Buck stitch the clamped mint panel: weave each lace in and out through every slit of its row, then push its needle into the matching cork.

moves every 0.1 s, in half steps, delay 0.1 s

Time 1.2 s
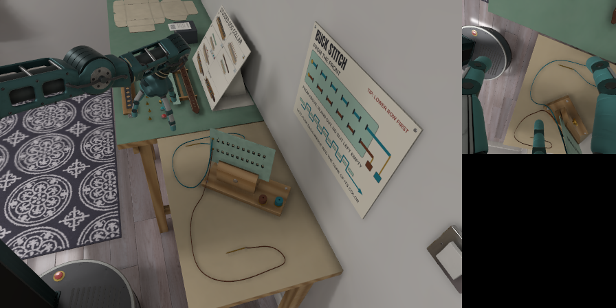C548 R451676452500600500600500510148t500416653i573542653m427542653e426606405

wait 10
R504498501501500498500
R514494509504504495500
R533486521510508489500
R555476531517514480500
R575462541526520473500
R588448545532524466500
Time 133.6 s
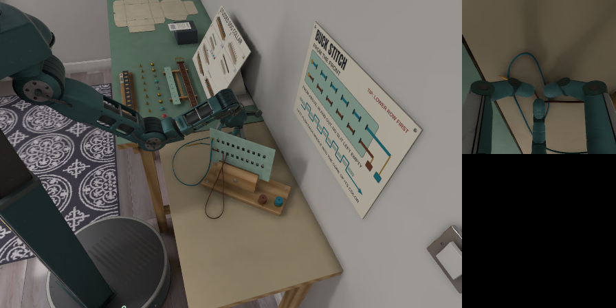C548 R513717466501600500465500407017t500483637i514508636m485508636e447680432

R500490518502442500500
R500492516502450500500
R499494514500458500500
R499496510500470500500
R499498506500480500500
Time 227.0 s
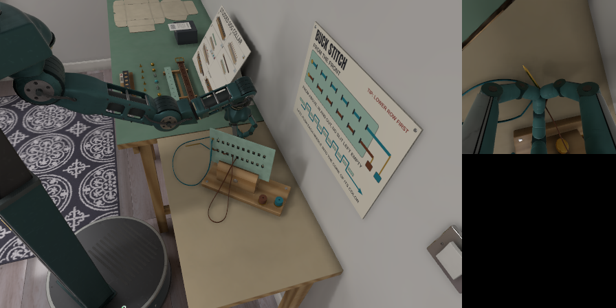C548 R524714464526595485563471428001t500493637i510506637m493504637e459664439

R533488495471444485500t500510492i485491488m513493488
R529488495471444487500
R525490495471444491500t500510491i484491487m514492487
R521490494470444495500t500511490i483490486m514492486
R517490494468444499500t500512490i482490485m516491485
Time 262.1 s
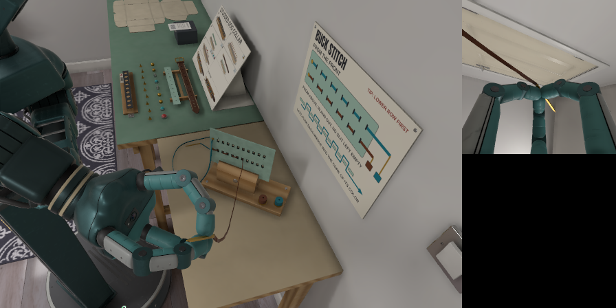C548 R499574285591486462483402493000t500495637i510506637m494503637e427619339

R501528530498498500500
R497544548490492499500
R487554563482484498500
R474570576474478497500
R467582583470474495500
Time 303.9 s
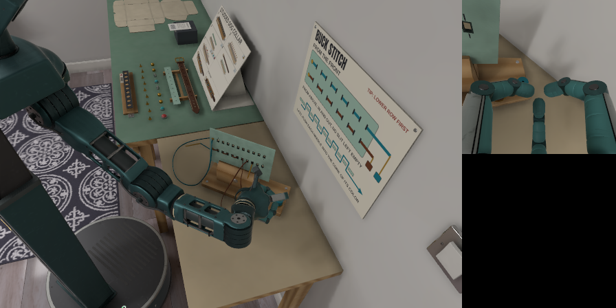C548 R545698383571550548551509415017t500484636i515509637m486508637e456675374

R453498525553500534500
R451492529551496536500
R448486533549492535500
R452482531541488530500
R457480528533486526500
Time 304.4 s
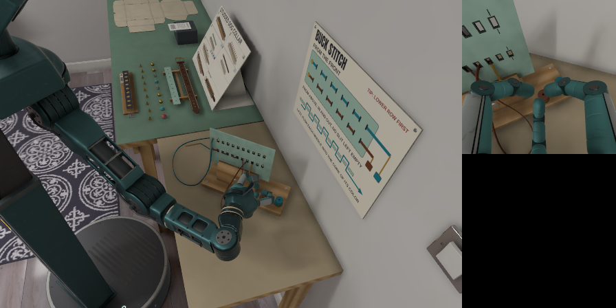C548 R531696391556544571539562431017t500484636i515509637m486508637e451683374

R465482522526486521500
R474488515516488516500
R485492510509492509500
hold
hold
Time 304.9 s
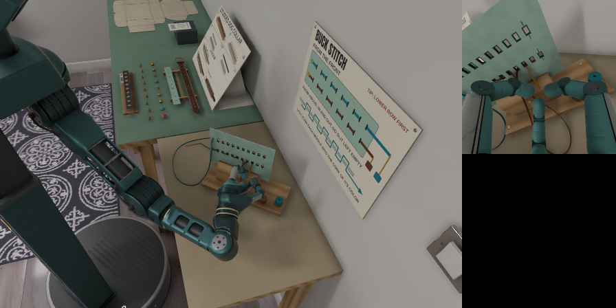C548 R523692396541536584532580450017t500484636i515509637m486508637e450686375

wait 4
R500500502
hold
hold
hold
R509502511506498503500
R516502524510496505500
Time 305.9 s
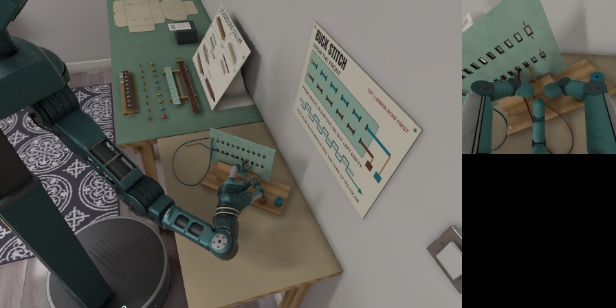C548 R523692396540536584533580450017t500484636i515509637m486508637e450686375

R521502530512496505500
R521502532512496505500
R517502532508498505500
R511500527
R498500522
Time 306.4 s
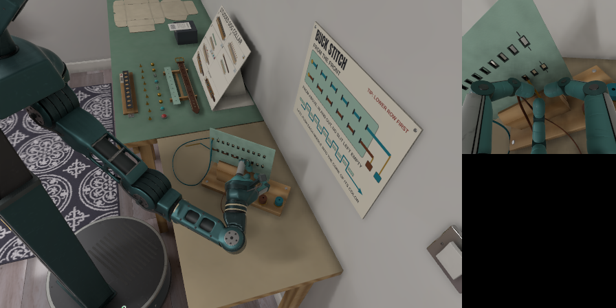C548 R527692404536530588530586459017t500484636i515509637m486508637e455681378

R486500517
R488500515
R498500516
R503500512
Rt500500501
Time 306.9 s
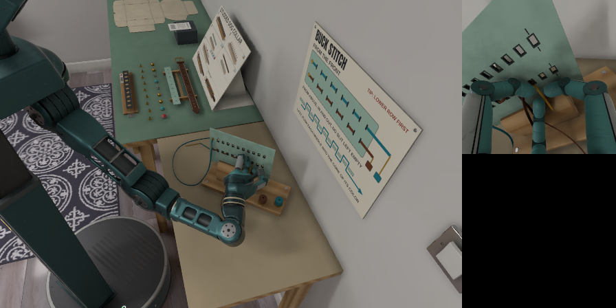C548 R526692409536530588530586459016t500484636i515509637m486508637e452687381

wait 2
Rt500499501
Rt500504501i495497500m504497500
hold
Rt500504501i495497500m505497500
R502502504t500504501i495497500m505497500
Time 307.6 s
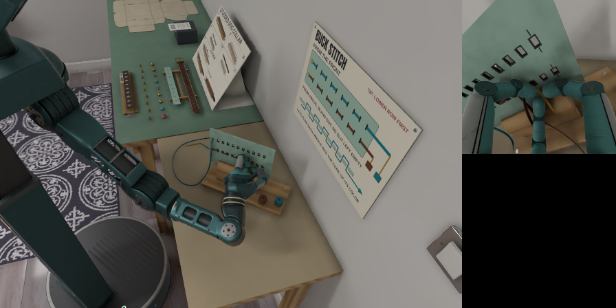C548 R526692409536529589530586459009t500488636i512507637m489506637e452688382

Rt500504501i495497500m505497500
Rt500505500i500500499m505497499
Rt500505500m506497499
Rt500506499
Rt500506499m506496498
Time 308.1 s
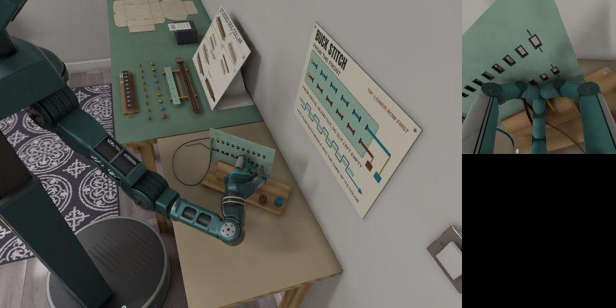C548 R526692409536529588530586459002t500493638i510506637m493504638e452688382

Rt500504497i496498497m505497495
Rt500505495i494496496m508495493
Rt500505496
R500502498t500506496i493496496
R495500489m509495494
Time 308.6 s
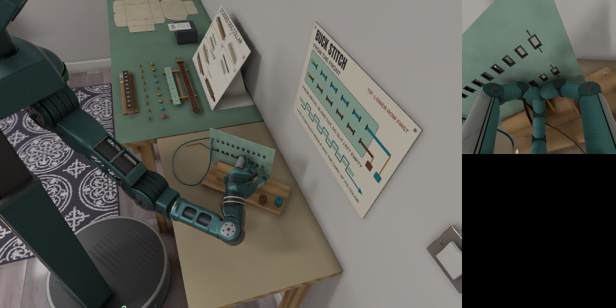C548 R526692409536530588530586459000t500494637i510506636m494504638e452688382

R492498481t500507496i492495495m510494493
R490496479t500507495i491495494m510494492
R492496483t500508494i491495493m511494491
Ri490494493m512493491
Rt500509494i490494492m512493490
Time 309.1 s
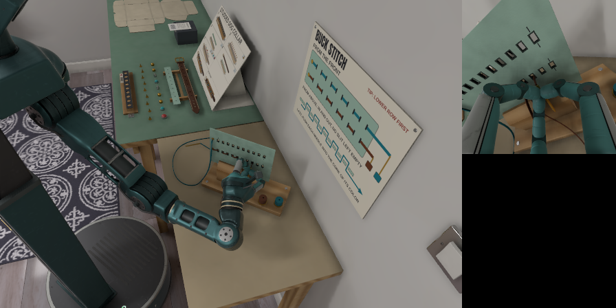C548 R524692405536530588530586459000t500494637i510506637m494504638e451687380

Rt500509493i489494491m513493489
R500500500t500510493i488493491m514492489
Rt500510492i488493490m514492488
Rt500511492i487493489m515491487
hold
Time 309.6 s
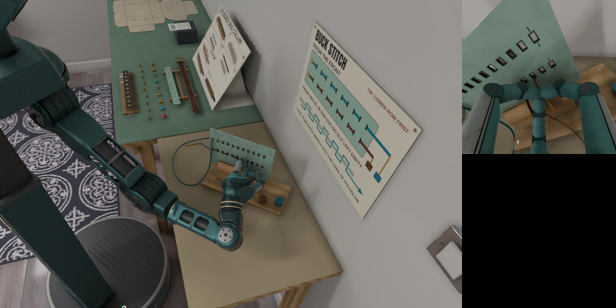C548 R524692405536530588530586459000t500494637i509505637m494504638e451687379

R500498498
R505494492495502493500
R512486483490506485500
R519476470482512478500
R525468458477514471500
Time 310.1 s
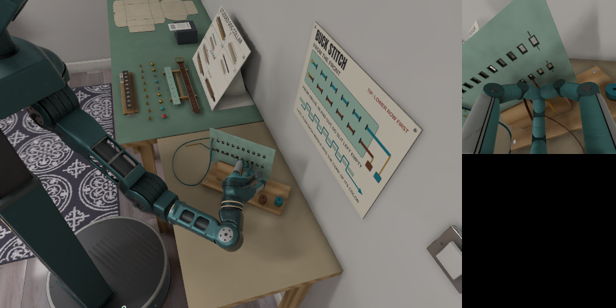C548 R526690403539531587534583455000t500494637i509505637m494504638e452686378

R526458448472516465500
R528448441468520458500
R527442434464522456500
R525436434460520456500
R519430432460518456500
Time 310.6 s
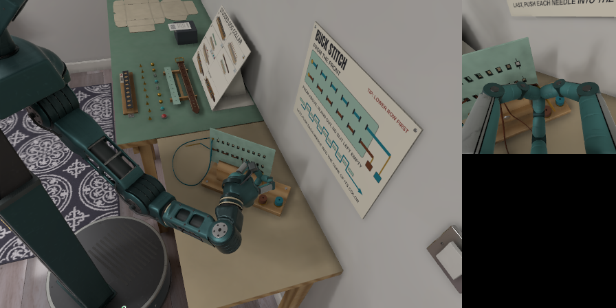C548 R533679389564535569547553430000t500494637i509505637m494504638e451681373

R515426433460518456500
R511426433458518455500
R507422436458518457500
R499418438458518457500
R494416439456516459500
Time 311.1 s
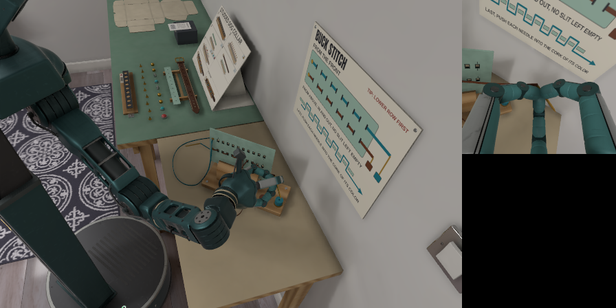C548 R538659370586525544545502411000t500494637i509505637m494504638e450674365

R488416440454516461500
R484414444454514461500
R479412450454514461500
R477414453453514465500
R474420461455514469500
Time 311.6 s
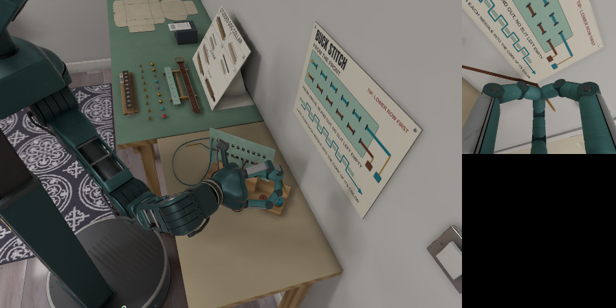C548 R535635354597505525524451416000t500494637i509505637m494504638e448668358

R476430465461512474500
R482438466472508481500
R490444461485506490500
R495438449494502495500
R498430439
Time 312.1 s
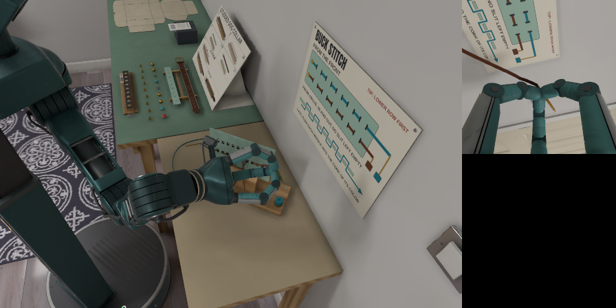C548 R530617343598491517505425434000t500494637i509505637m494504638e446659353

R500432440
R499440450t500511491i486492488
R500456462t500511492i487493489
R501470474500502500500
R501486486
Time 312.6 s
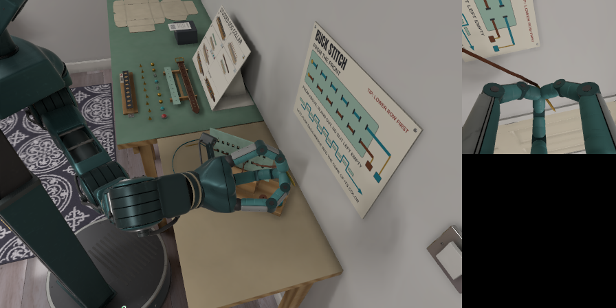C548 R530600329598491517504425435000t500494637i509505637m494504638e443636347

hold
hold
hold
hold
hold
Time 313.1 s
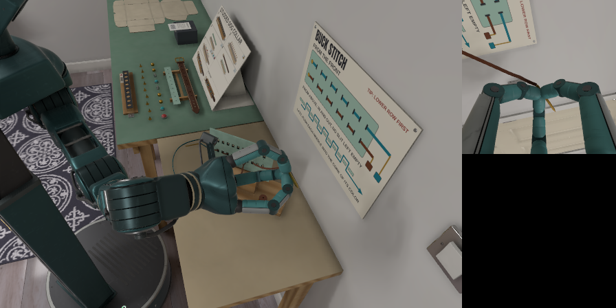C548 R530599327598491517504425434000t500494637i509505637m494504638e442633347

hold
hold
R493490491492504497500
R484478480485508492500
R473466469477514490500
R466456460471520487500
